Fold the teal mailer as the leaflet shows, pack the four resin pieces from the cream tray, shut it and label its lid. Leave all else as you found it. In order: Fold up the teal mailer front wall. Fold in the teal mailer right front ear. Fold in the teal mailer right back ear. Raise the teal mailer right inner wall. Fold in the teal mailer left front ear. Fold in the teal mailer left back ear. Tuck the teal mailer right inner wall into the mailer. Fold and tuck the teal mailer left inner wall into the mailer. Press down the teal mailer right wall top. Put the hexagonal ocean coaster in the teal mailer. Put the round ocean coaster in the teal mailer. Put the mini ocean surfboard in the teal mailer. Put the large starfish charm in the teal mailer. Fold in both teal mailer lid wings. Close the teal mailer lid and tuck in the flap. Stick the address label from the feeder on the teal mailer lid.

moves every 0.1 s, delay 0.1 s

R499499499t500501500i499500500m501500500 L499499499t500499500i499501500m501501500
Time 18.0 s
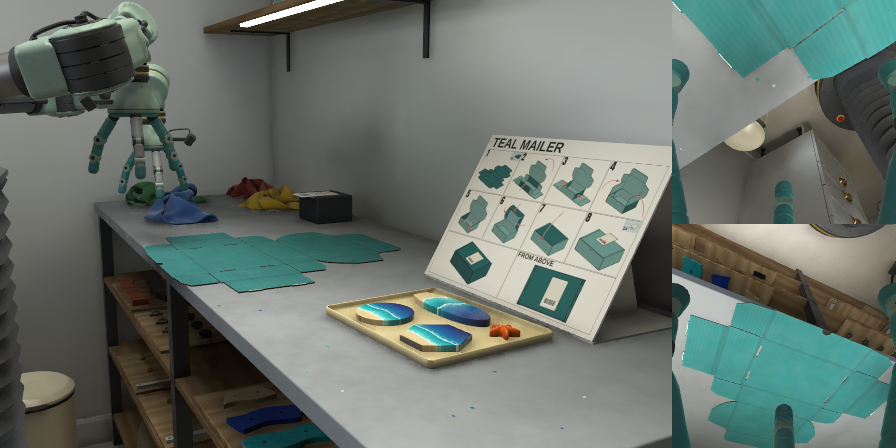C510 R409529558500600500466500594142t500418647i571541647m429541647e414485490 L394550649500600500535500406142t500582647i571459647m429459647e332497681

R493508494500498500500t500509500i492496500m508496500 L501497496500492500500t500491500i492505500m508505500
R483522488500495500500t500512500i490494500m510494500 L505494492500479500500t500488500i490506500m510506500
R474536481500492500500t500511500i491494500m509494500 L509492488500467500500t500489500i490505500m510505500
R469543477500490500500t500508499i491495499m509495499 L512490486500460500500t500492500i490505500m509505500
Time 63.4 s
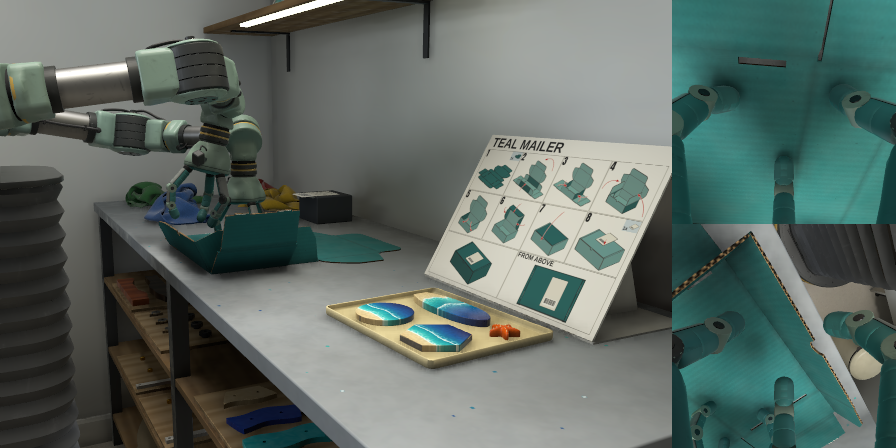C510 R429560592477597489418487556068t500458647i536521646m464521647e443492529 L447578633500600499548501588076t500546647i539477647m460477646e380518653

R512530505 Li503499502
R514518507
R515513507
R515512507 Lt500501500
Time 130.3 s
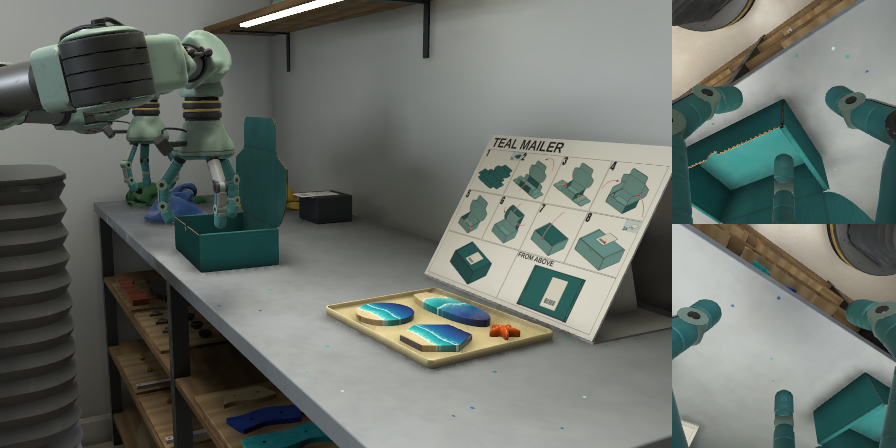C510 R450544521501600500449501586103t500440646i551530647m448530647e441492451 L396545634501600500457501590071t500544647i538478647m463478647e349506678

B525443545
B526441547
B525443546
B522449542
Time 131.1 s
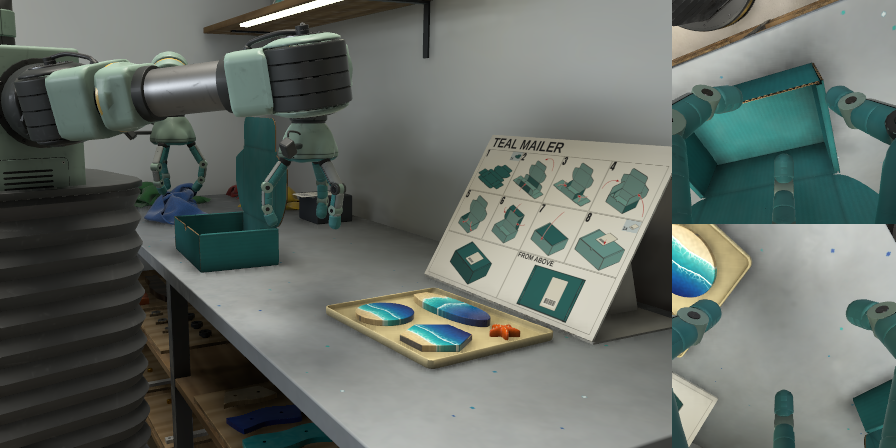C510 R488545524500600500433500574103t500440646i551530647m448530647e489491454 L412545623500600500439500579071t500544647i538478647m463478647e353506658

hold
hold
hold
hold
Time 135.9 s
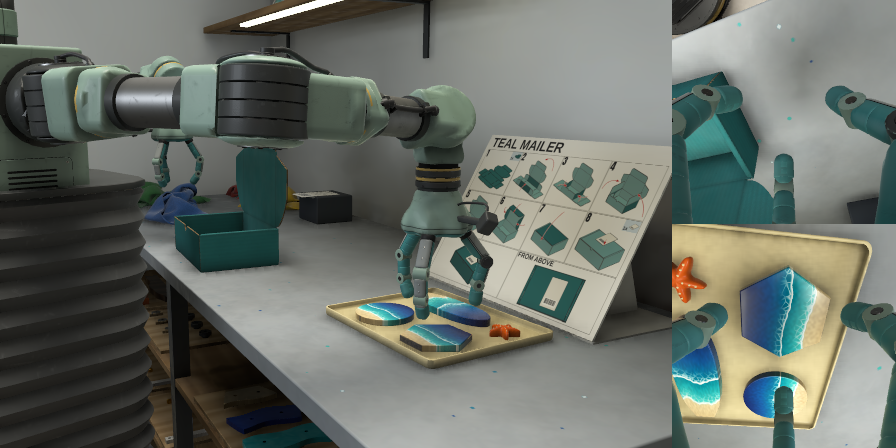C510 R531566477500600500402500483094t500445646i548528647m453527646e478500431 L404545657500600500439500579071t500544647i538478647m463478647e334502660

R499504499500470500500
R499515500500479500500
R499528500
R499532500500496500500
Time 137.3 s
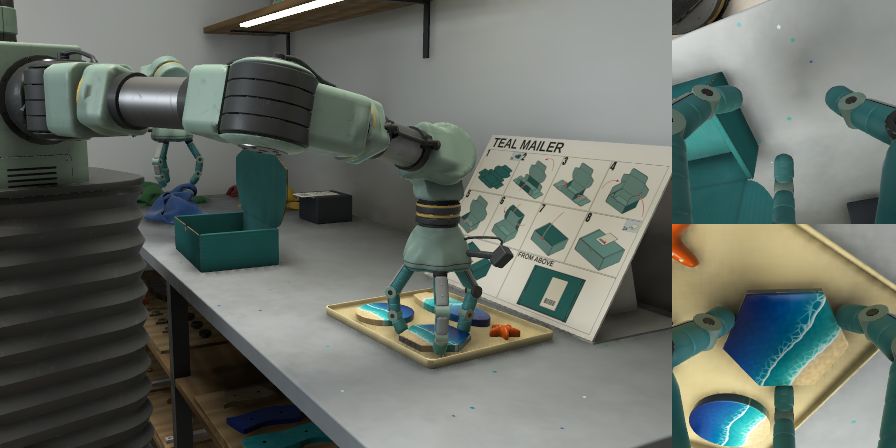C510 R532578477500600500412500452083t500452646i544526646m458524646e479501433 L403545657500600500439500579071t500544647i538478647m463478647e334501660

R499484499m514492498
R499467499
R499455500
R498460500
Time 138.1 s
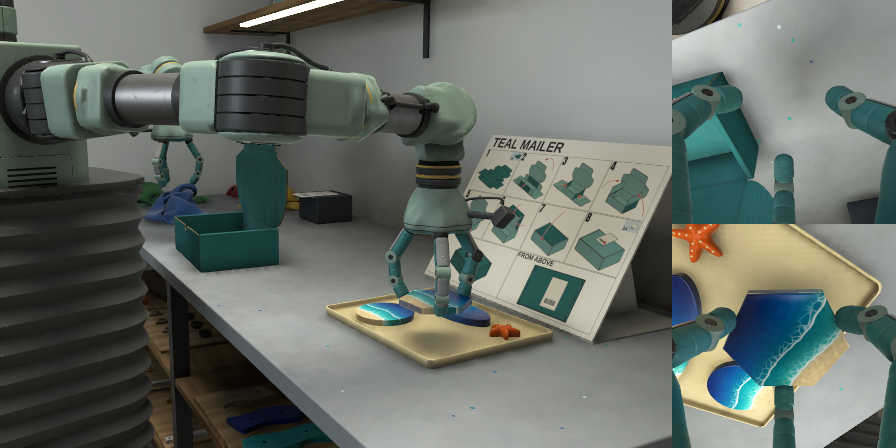C510 R532565476500600500412500452082t500452646i544525646m459524646e478499431 L403545657500600500439500579071t500544647i538478647m463478647e334501660

hold
R489480511
R479464523
R468457537500499499500
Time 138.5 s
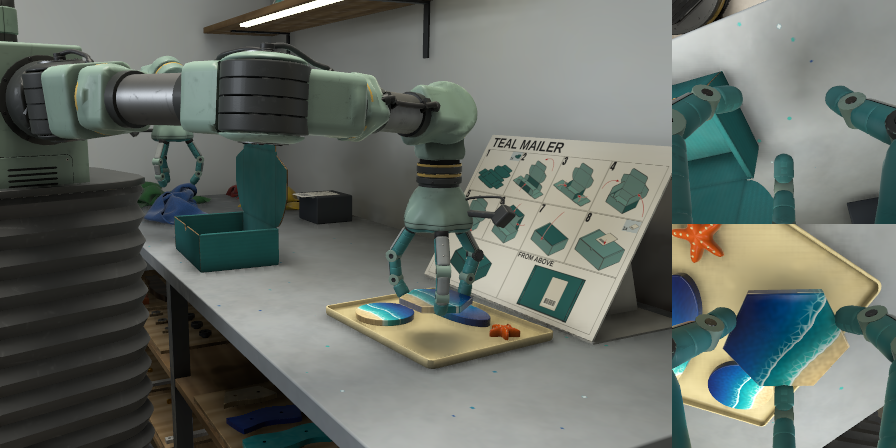C510 R531562478500600500412500452082t500452646i544525646m459524646e478498431 L404545657500600500439500579071t500544647i538478647m463478647e334501660

R460463545500498500500
R455476551500497500500
R452487554500497500500e513491520 Le502500501
R451493555500497500500
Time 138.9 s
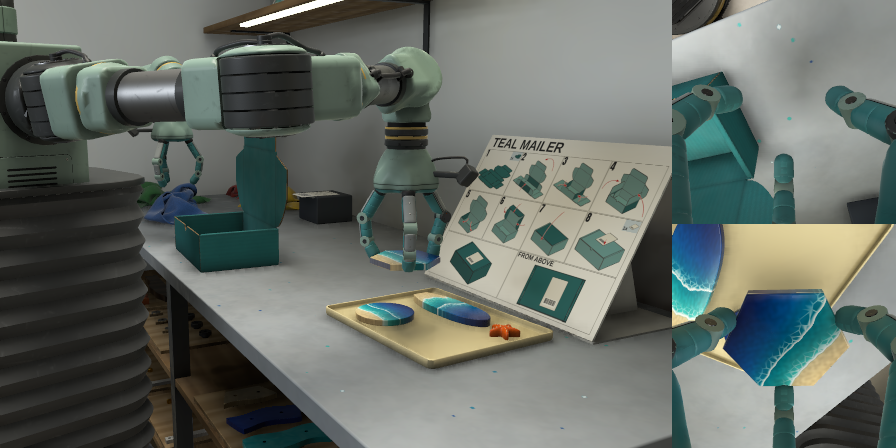C510 R520552490500600500413500451082t500452646i544525646m459524646e479497432 L403545657500600500439500579071t500544647i538478647m463478647e334501660

R450496555500497501500
R450497555500497501500
R450498555500497501500m514494498
R450498556501497500500
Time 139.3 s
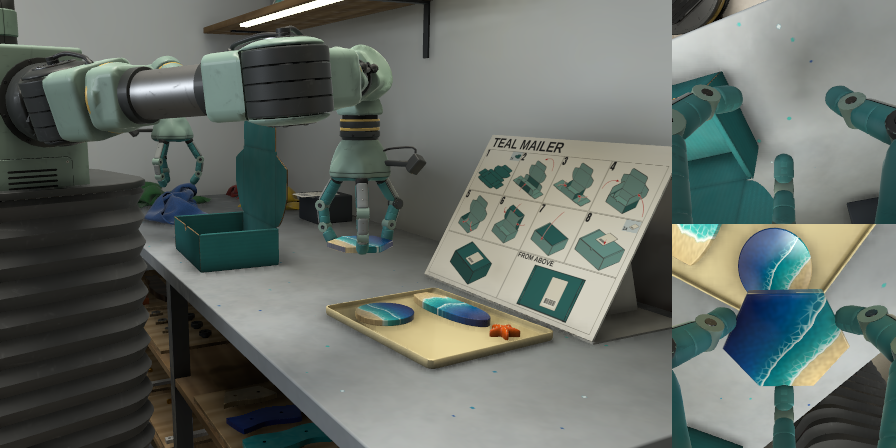C510 R505551508500600499415500448082t500452646i544525646m459524646e484494441 L404545657500600500439500579071t500544647i538478647m463478647e334501660

R450498556501497500500
R450498555e521493557
R450498555500497501500e520494562
R450497555500497501500e517493567
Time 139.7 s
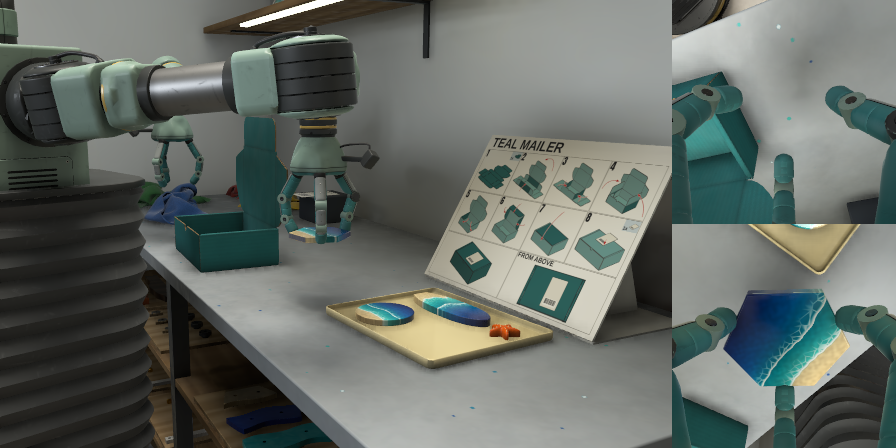C510 R490551526501600500416500445082t500452646i544525646m459525646e491492456 L404545657500600500439500579071t500544647i538478647m463478647e334501660

R450497555500497501500
R451498555501497500500
R451498555501497500500
R452498556501497500500
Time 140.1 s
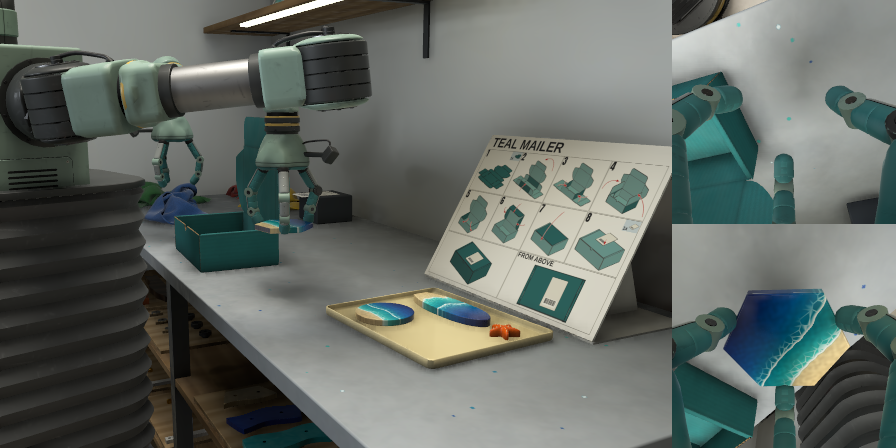C510 R472550546500600499418500442082t500452646i544525646m459525646e497490484 L403545657500600500439500579071t500544647i538478647m463478647e334501660

R454498557500497501500
R457498560
R461498562501497501500
R464498564501497500500
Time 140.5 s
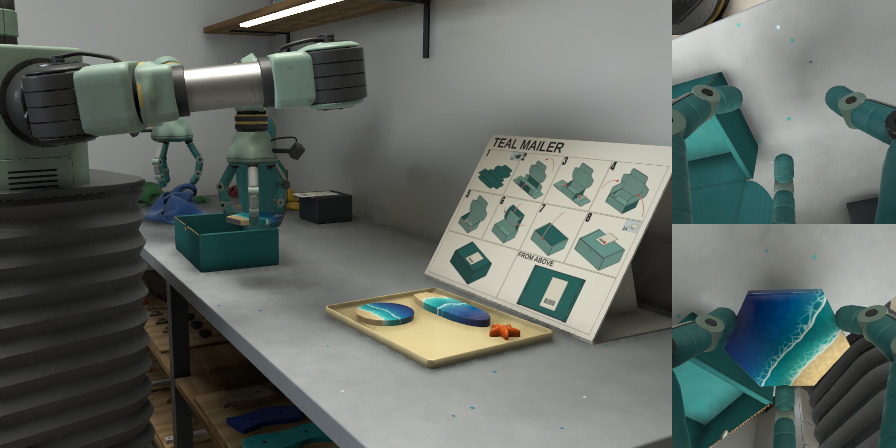C510 R458550565500600499420499440082t500452646i544525646m459525646e494490509 L403545657500600500439500579071t500544647i538478647m463478647e334501660

R467498565
R469499565
R470499565501499500500i485493499m514493498
R471499566
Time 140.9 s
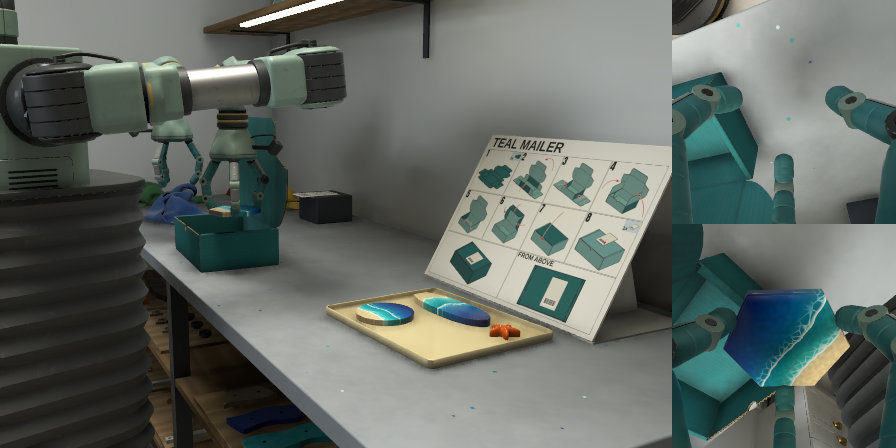C510 R447550586500600499421500438082t500452646i544525646m459525646e485490531 L403545657501600500439500579071t500544647i538478647m463478647e334501660

R471499566
R471499566
R471502564
R473513559
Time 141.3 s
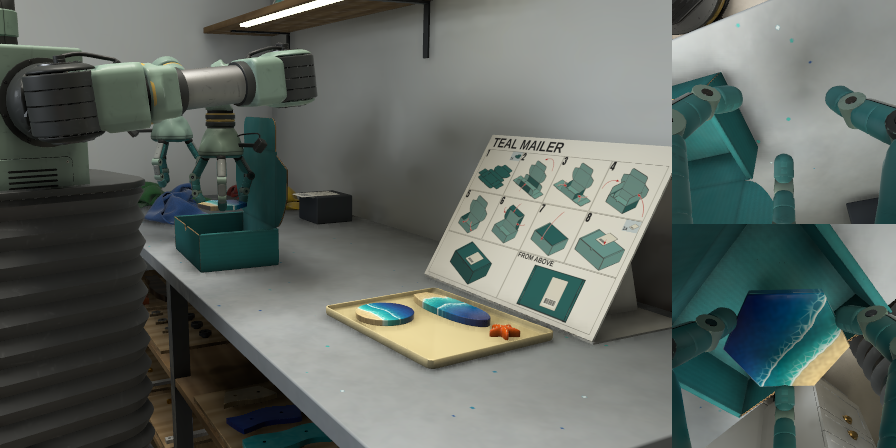C510 R438550608500600499422499438082t500452646i544526647m459525646e471490550 L403545657501600500439500579071t500544647i538478647m463478647e334501660

R477528551
R485546534
R492558518
R498557505
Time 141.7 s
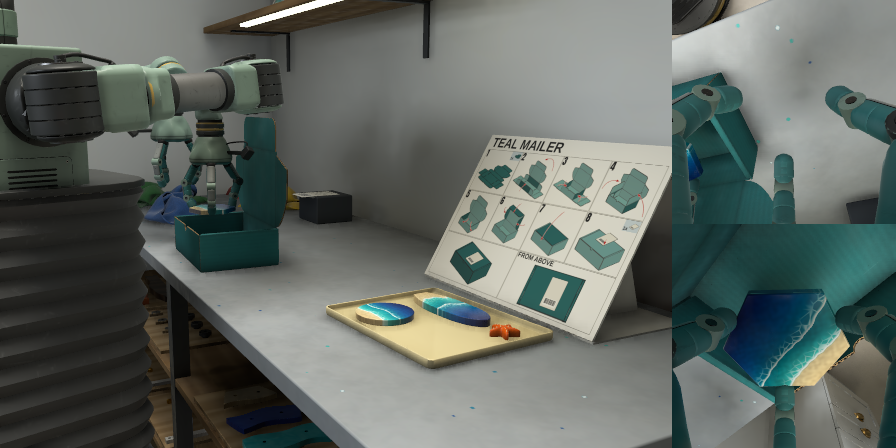C510 R431560624500600499422499438082t500452646i544526647m459525646e460498561 L403545657501600500439500579071t500544647i538478647m463478647e334501660

R500549499
R500535498
R500524498
R500513498
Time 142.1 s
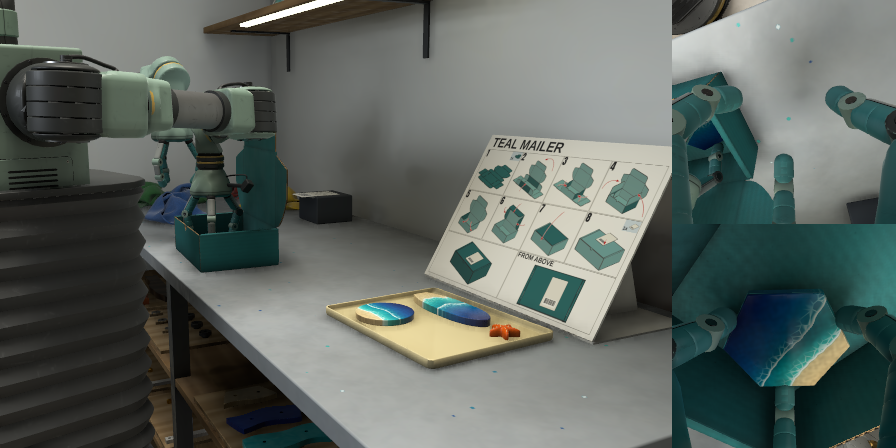C510 R431576625500600500422500438082t500452646i544526647m459525646e459507561 L403545657500600500439500579071t500544647i538478647m463478647e334501660

hold
hold
R500500498
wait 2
Rt500505500i493497500m507497500
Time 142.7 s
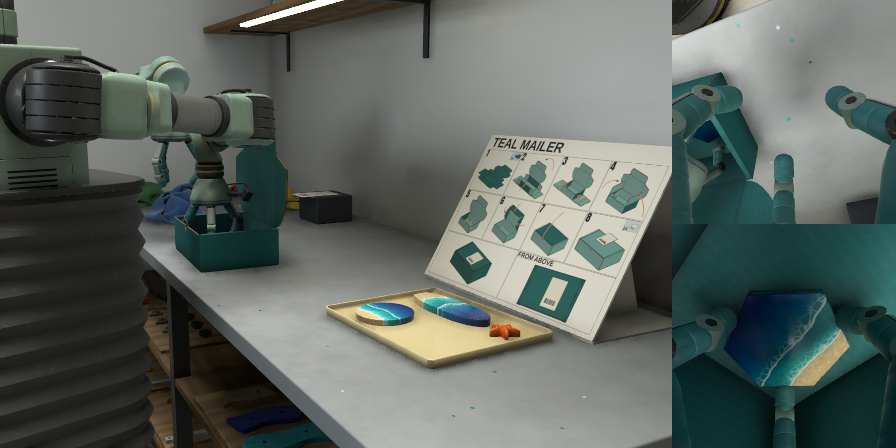C510 R430578625500600500422500438083t500452647i544526647m458525647e459508561 L403545657501600500439500579071t500544647i538478647m463478647e334501660

Rt500499500i499500500m500500501
Rt500499500i501501500m499501500
Rt500497500i502501500m498501500
Rt500497500i503502500m497502500
Rt500494500i505503500m495503500
Rt500496500i506503500m494503500
Ri506503500m494503500
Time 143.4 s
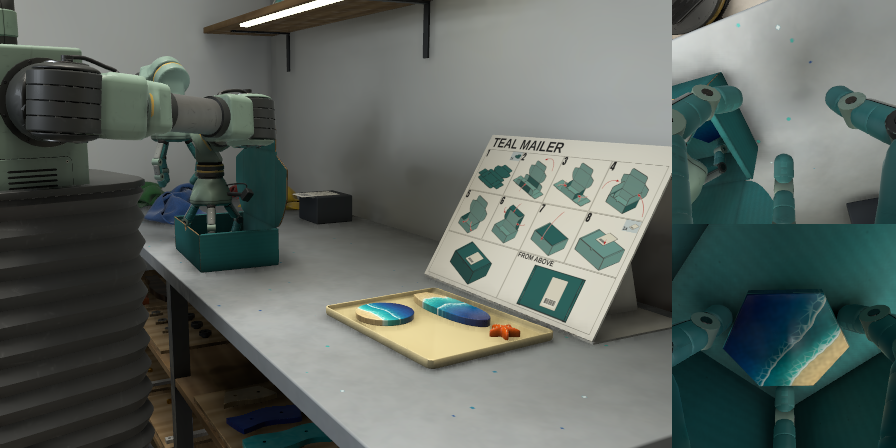C510 R431578625500600500422500438090t500446647i547527647m456526646e459508561 L403545657501600500439500579071t500544647i538478647m463478647e334501660

Ri505502500m495502500
Rm496501500
R500496498
R500488498
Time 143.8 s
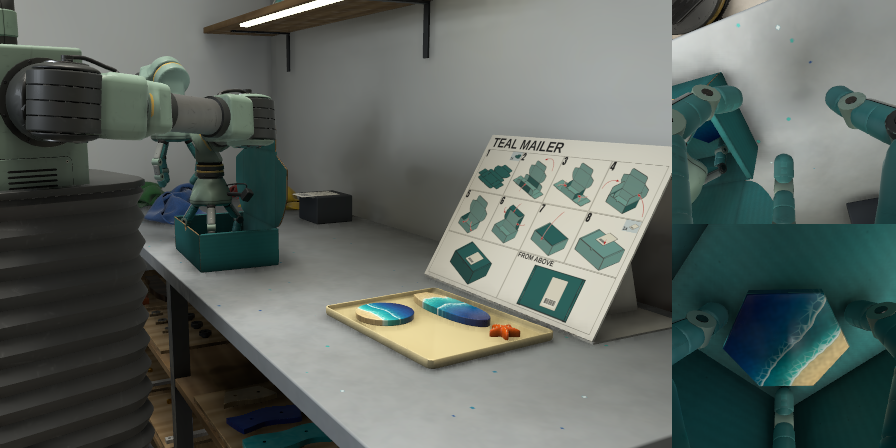C510 R430578625500600500422500438097t500445647i550529646m451528646e459508561 L403545657501600500439500579071t500544647i538478647m463478647e334501660

R500473498i501500500m499500500
R500453498i497498500m502499500
R502440492t500499500m502500500
R506436483i497499500
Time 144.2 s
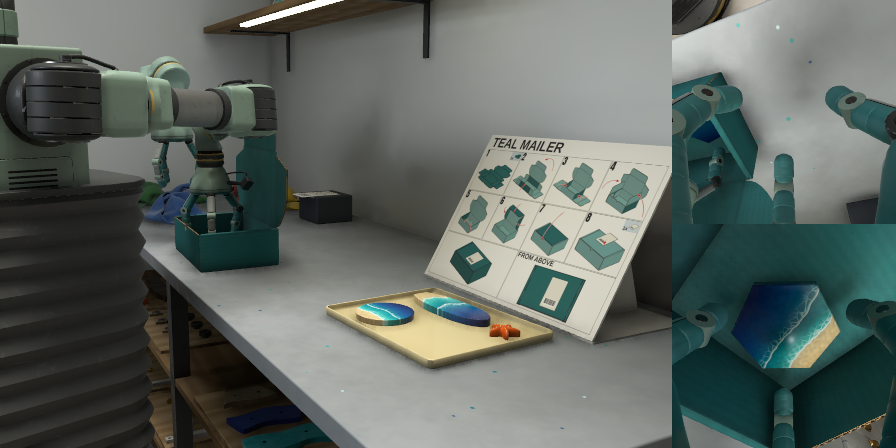C510 R431569625500600500422500438098t500445647i551529647m450528646e460504561 L403545657501600500439500579071t500544647i538478647m463478647e334501660

R513446468t500499500m501500500e525467478
R520462453e537479465
R525477441499501500500e543490457
R527488435
